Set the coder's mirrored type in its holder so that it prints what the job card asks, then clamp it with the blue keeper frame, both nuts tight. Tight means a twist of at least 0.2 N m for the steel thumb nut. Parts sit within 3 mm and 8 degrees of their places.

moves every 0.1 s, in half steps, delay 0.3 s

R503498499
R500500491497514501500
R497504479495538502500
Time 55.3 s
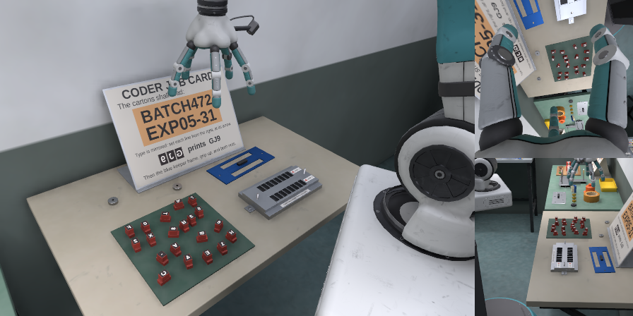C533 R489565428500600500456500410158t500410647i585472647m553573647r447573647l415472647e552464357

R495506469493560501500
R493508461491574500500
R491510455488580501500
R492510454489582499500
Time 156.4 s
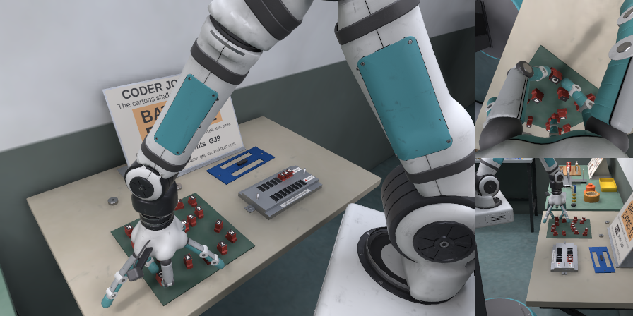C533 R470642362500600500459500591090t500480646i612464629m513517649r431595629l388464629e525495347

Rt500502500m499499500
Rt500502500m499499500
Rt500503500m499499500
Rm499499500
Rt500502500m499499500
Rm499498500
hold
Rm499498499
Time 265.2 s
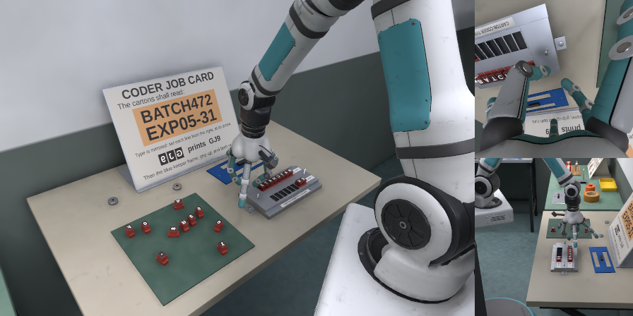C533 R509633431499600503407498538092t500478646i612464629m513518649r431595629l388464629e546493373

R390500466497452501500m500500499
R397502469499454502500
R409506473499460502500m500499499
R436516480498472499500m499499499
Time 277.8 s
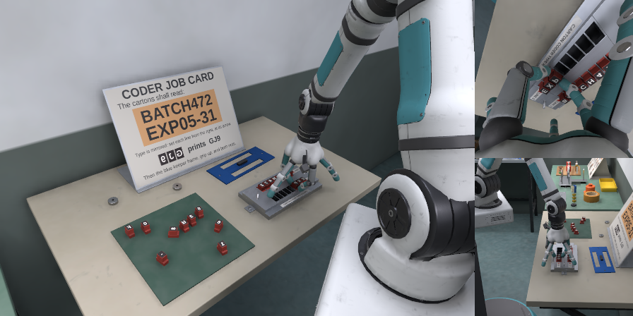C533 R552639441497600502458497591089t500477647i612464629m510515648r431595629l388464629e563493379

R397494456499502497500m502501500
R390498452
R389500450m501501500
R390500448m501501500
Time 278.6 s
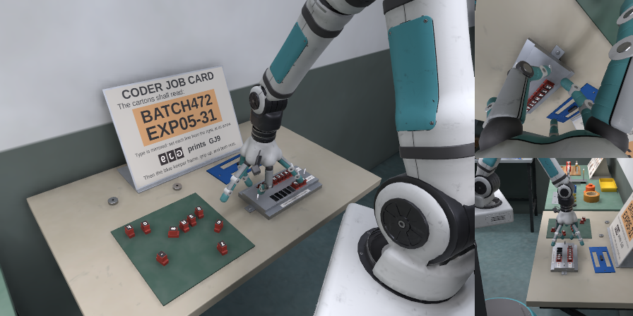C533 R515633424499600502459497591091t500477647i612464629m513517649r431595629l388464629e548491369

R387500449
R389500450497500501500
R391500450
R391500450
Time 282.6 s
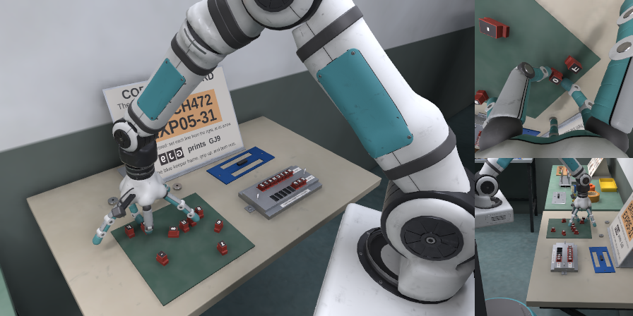C533 R454642397500600500464500593090t500480647i612464629m513517649r431595629l388464629e517506364

Rm499498500
Rm499498500
Rm498498500
Rm498497499
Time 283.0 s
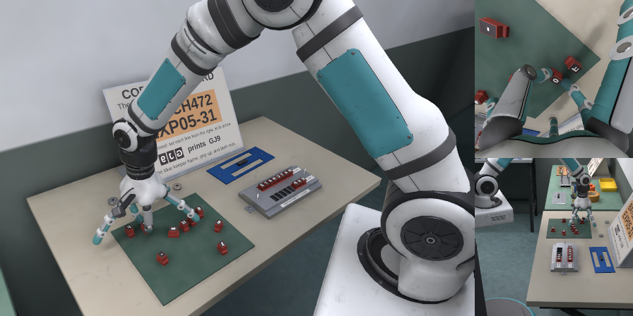C533 R454642397500600500464500593086t500484647i612464629m511516649r431595629l388464629e517506364

Rm498497498
Rt500500499m498497498
Rm498497499
Rt500500499m498497499
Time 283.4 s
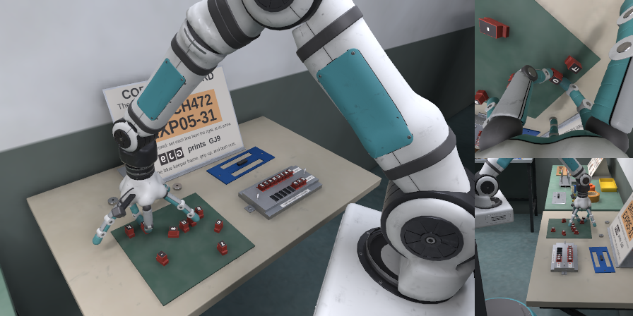C533 R454642397500600500464500593085t500484647i612464629m510514649r431595629l388464629e517506364

Rm498497498
R502494501m498496498
R502472501t500502500
R505450503
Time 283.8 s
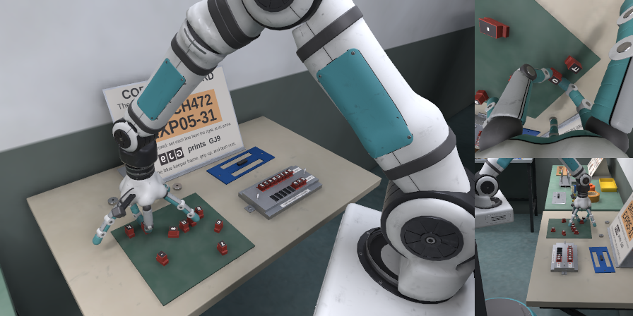C533 R454642397500600500464500593084t500482647i612464629m509513648r431595629l388464629e517506364

R524444510501500498500
R548450519502500496500
R577468534500500496500
R597484543501500494500
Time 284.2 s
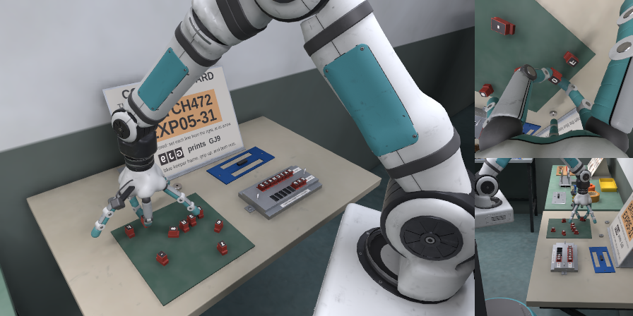C533 R455634398500600500464500593084t500483647i612464629m509513648r431595629l388464629e521501362

R610496548502500492500
R614498549504500493500
R616500550504500493500
R616500550502500492500
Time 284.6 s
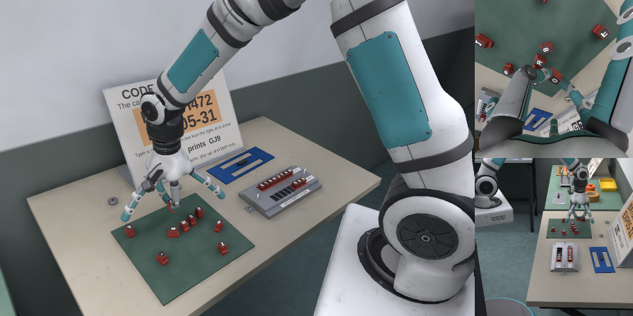C533 R478630408504600501464501593084t500483647i612464629m509513648r431595629l388464629e531495364

R616500550502498492500
R616500550502498492500
R615500548502500492500
R614500550504500493500
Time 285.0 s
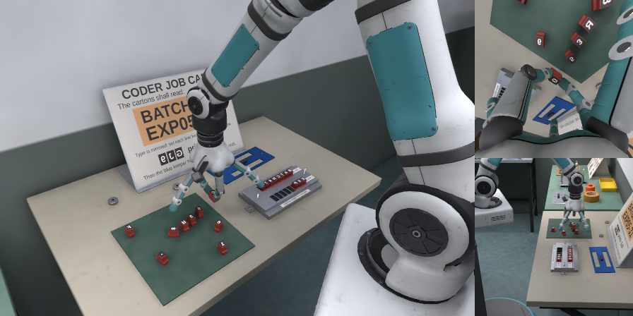C533 R499630417508600502463501593084t500483647i612464629m509513648r431595629l388464629e542492366

R616500550504500491500
R614500550503500490500
R608500547502500492500
R600504542502498492500
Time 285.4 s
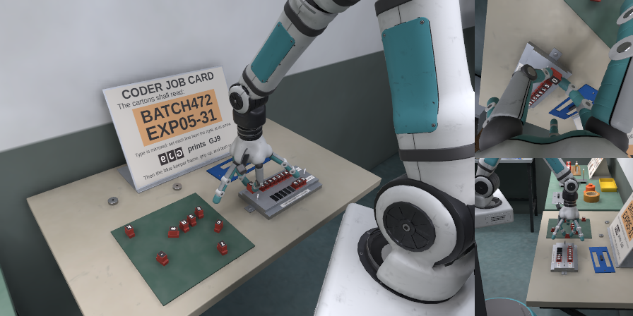C533 R524630428513599504463501593084t500483647i612464629m509513648r431595629l388464629e550490369

R574510532
R548516521502500496500
R522512511
R508504502
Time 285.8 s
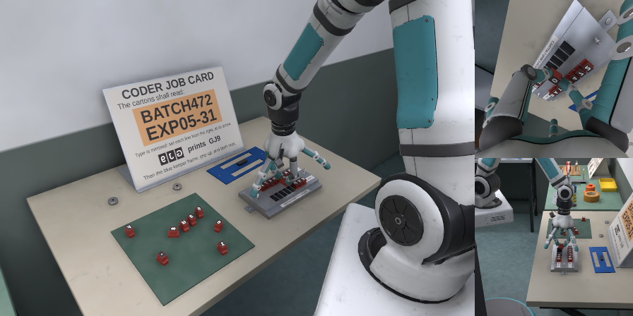C533 R544631437517598504462503592084t500483647i612464629m509513648r431595629l388464629e556491373

R501498498
R501498498501500498500
R500498500
hold
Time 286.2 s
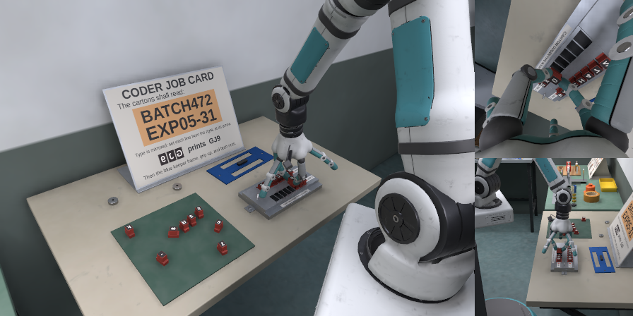C533 R547633438518598505462503593084t500483647i612464629m509513648r431595629l388464629e557492375

hold
hold
hold
R499500497
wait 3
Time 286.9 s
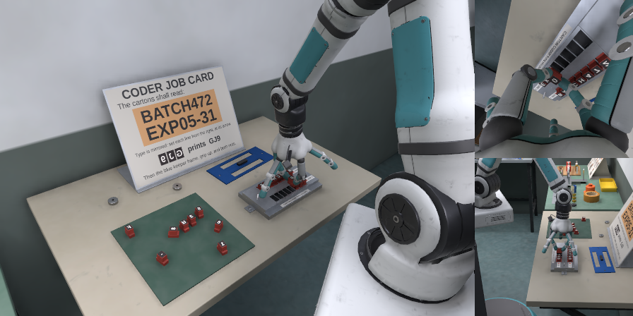C533 R547633438519598505462503593084t500483647i612464629m509513648r431595629l388464629e557492375

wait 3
R501498498495498497500
R500498500489496495500
R500504500
R500510500
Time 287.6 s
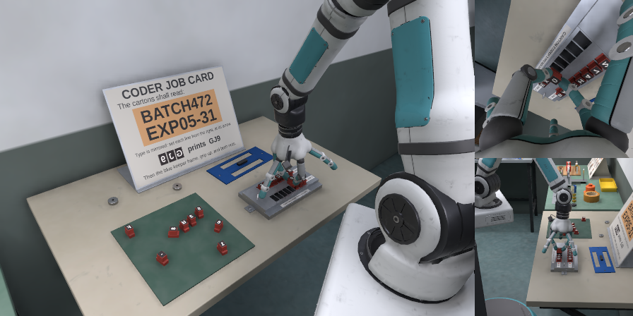C533 R547633438520598503461506592084t500483647i612464629m509513648r431595629l388464629e556492376

R501512498
R501512498
R501510498
R501506498
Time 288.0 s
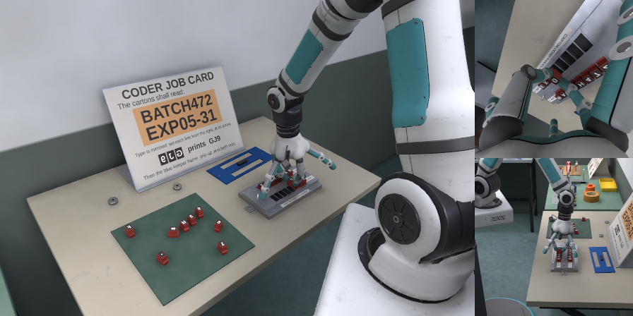C533 R547635438521598501461508592084t500483647i612464629m509513648r431595629l388464629e555494378

hold
R499500497
hold
R499498497
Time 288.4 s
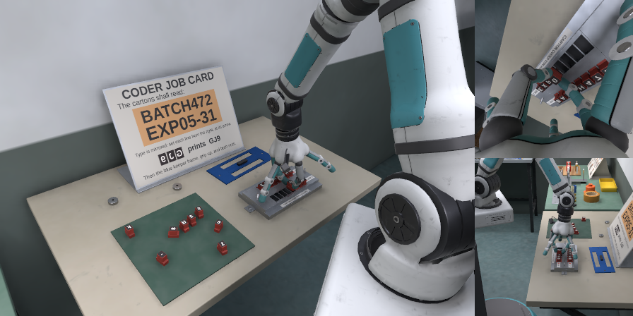C533 R547637438521598501461508592084t500483647i612464629m509513648r431595629l388464629e555494379

hold
R500500500
hold
R500502500
R500502500
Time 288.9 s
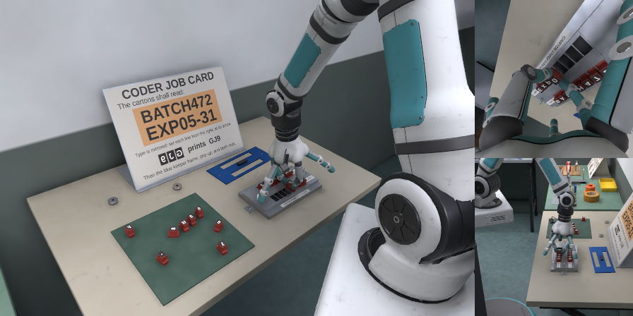C533 R546637438521598501461508592084t500483647i612464629m509513648r431595629l388464629e555494379

hold
hold
R503502499498500504500
R504504500498498508500
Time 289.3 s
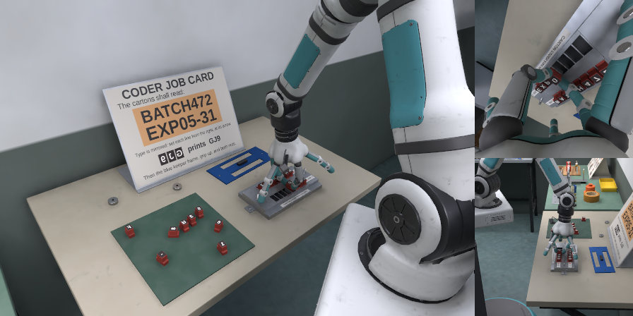C533 R546637438521598501461508592084t500483647i612464629m509513648r431595629l388464629e554495380

R507506499497498516500
R509506500497500523500
R511504501497500523500
R509504500497500519500
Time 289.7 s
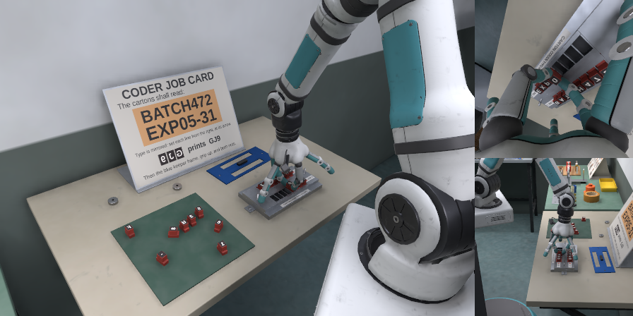C533 R547638438517599500460507591084t500483647i612464629m509512648r431595629l388464629e556495380

R504502500498500513500
R503502499499500506500
Rt500503499m498498499
R501500498t500504498
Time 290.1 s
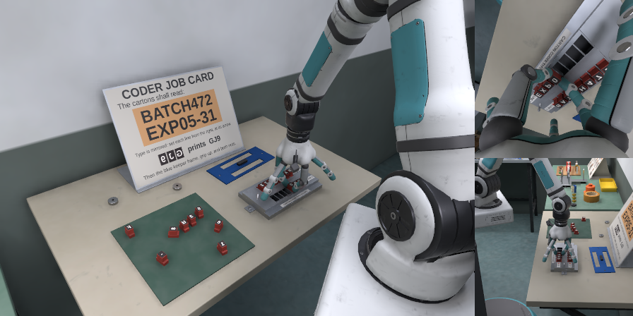C533 R548639438502600497459503591084t500483647i612464629m509512648r431595629l388464629e560494381

Rt500505497
hold
hold
Rt500498499m501501500
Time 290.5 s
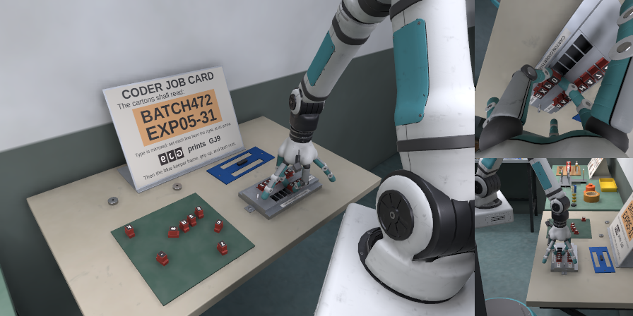C533 R548639438500600497459503591084t500483647i612464629m509513648r431595629l388464629e561494381

hold
hold
Rt500498499m502501500
Rm502502501
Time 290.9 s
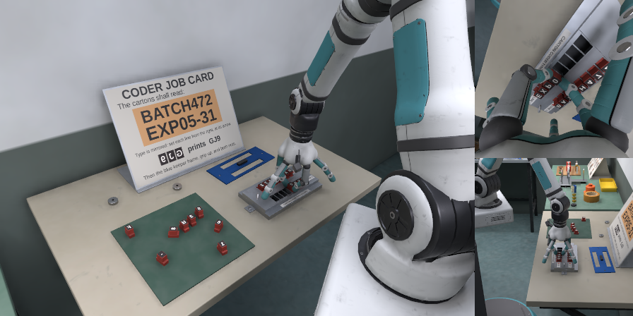C533 R548639438500600497459503591084t500483646i612464629m509513648r431595629l388464629e561494381

Rt500496501m502503502
hold
hold
Rm502503502
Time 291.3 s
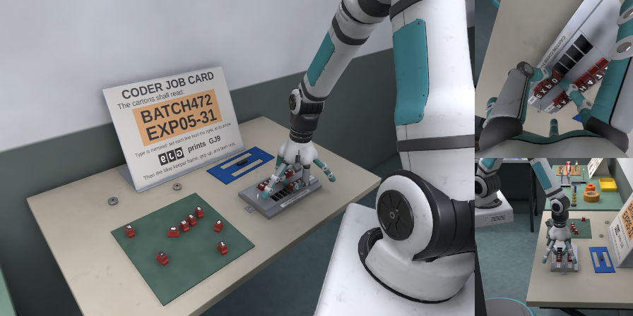C533 R548639438500600497459503591086t500480645i612464629m510513647r431595629l388464629e561494381

Rm502503501
hold
hold
R496476496
R484454492m501503501
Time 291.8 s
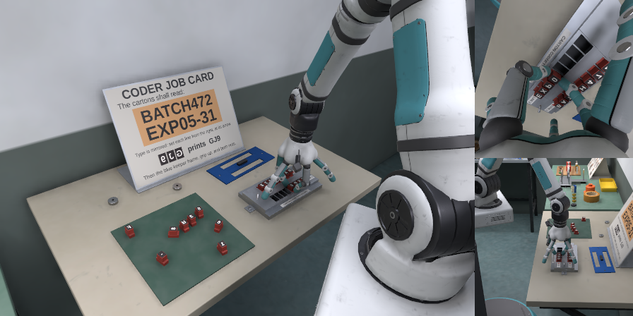C533 R548639438500600497459503591088t500478646i612464629m510513648r431595629l388464629e561494381

R452462479502502501500m501501500
R419484465502506501500m501501500
R399496457500506500500
R389498454500506500500m501501500
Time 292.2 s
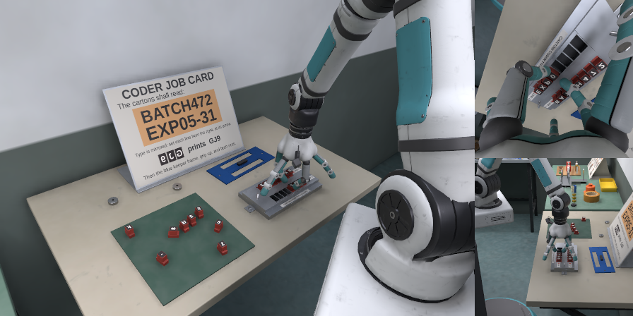C533 R543633436500600498459502591090t500477646i612464629m511516649r431595629l388464629e560491376

R385500452502508501500m501501500
R386500451501508503500m501501500
R386500451501506503500m501501500
R387502453501506503500
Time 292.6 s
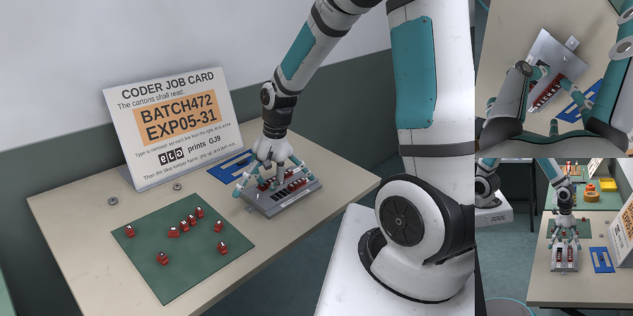C533 R523633428501600498463502593091t500477646i612464629m512517648r431595629l388464629e551491371

R392504456501506503500
R404508459501506503500
R430514470501506503500
R460522482
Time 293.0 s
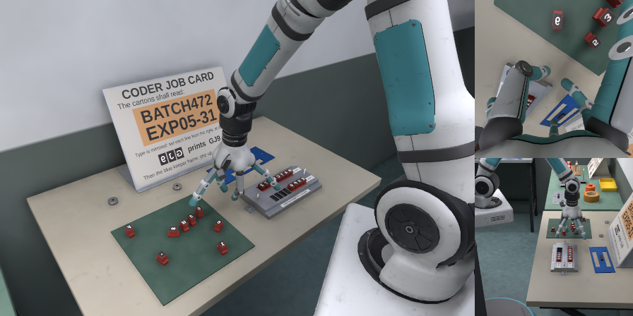C533 R498633418501600500468500595092t500477646i612464629m513518648r431595629l388464629e540493368

R484516492
hold
R502498501
hold
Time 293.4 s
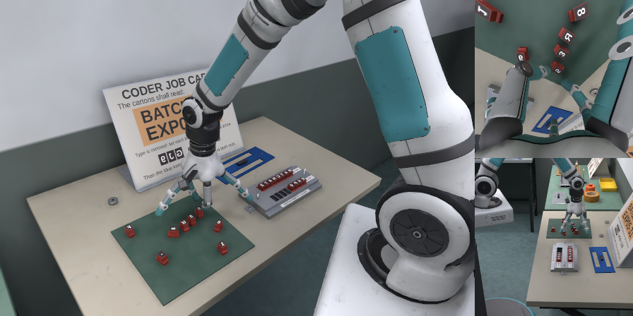C533 R485637412500600500471500596092t500477646i612464629m513518648r431595629l388464629e534496368

hold
hold
hold
hold
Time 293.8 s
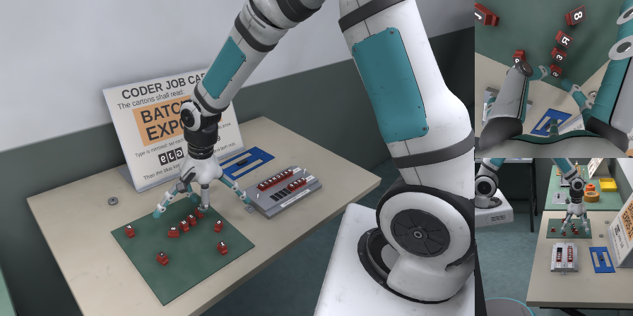C533 R485637412500600500471500596092t500477646i612464629m513518648r431595629l388464629e534496368

hold
R502506501500498500500
R502514501
R502520501
R502520501
R502512501
R503506499
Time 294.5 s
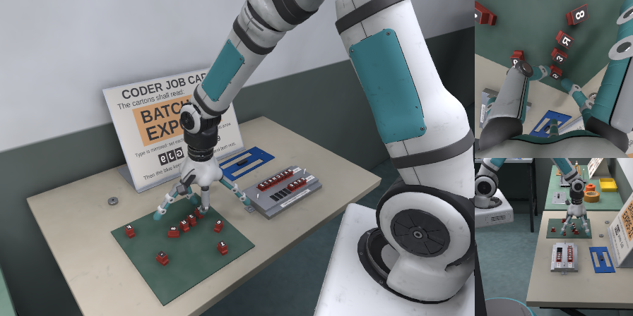C533 R485640412500600500470500596092t500477646i612464629m513518648r431595629l388464629e532497370

hold
hold
hold
Rt500503500m499499500
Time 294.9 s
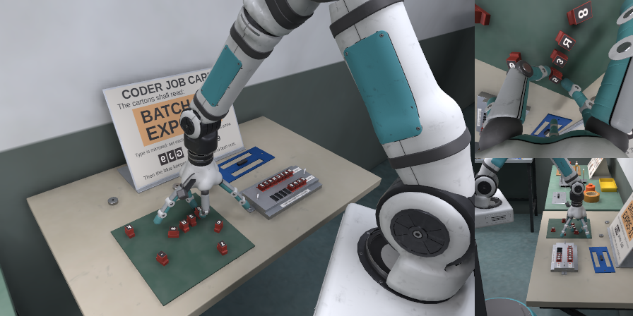C533 R485642412500600500470500596092t500477646i612464629m513518648r431595629l388464629e531498371

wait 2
Rt500503500m499499500
Rm499498500
Rt500503500
hold
Rm499498500
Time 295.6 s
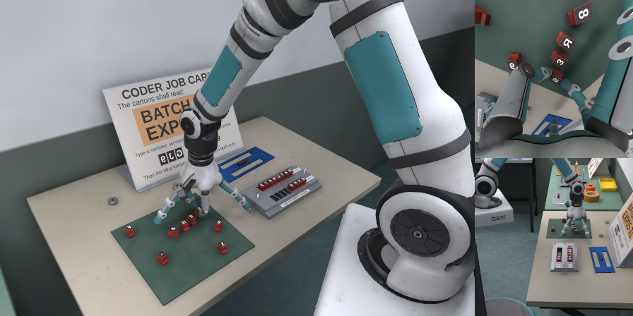C533 R485642412500600500470500596087t500482646i612464629m512516649r431595629l388464629e531498371

hold
Rm498498499
Rm498498499
Rm498497499
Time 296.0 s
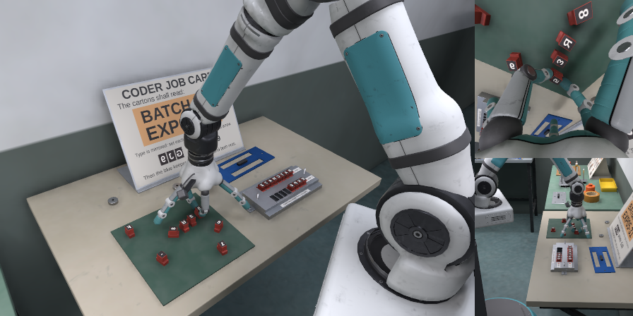C533 R485642412500600500470500596085t500483646i612464629m511515649r431595629l388464629e531498371

Rt500501500
Rt500502500
R502494501m498496498
R502474501
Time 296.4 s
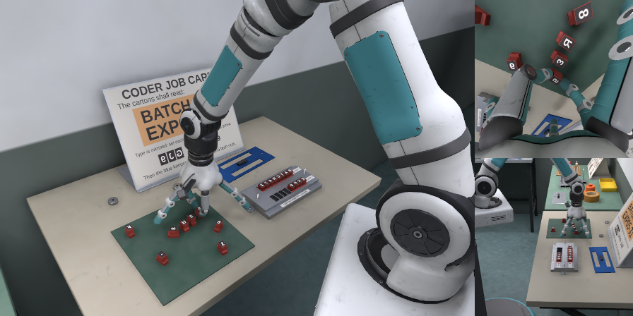C533 R485642412500600500470500596084t500483647i612464629m510514648r431595629l388464629e531498371

R506452501
R525444508499498497500
R549450518501498494500
R579468530502496492500
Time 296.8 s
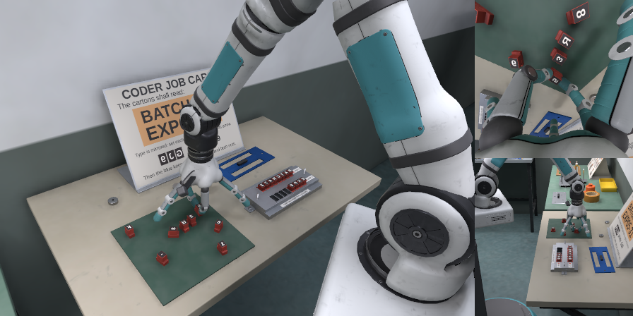C533 R485637412500600500470499596084t500484647i612464629m509513648r431595629l388464629e534496368

R601486539503496490500
R614496545504496488500
R618498545504496488500
R621500544504496488500
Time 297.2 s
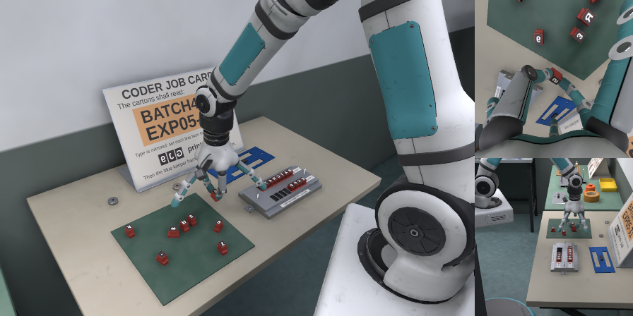C533 R501630418505600501468500595084t500484647i612464629m509513648r431595629l388464629e543491367

R619500543504496488500
R613502542504496488500
R603504540504496488500
R577512529503496490500
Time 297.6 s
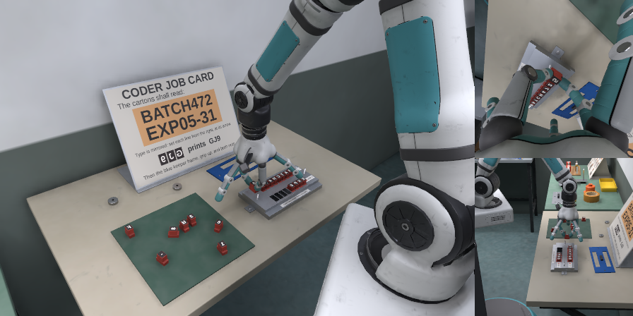C533 R526630428512599504465501594084t500484647i612464629m509513648r431595629l388464629e552490369

R549516518502498492500
R524512510
hold
hold
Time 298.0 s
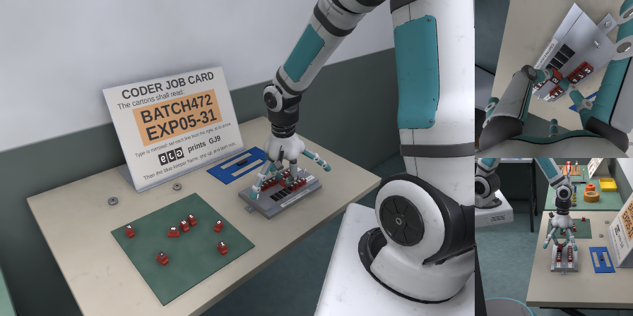C533 R543632435518598505463502593084t500484647i612464629m509513648r431595629l388464629e556491373

hold
hold
hold
hold
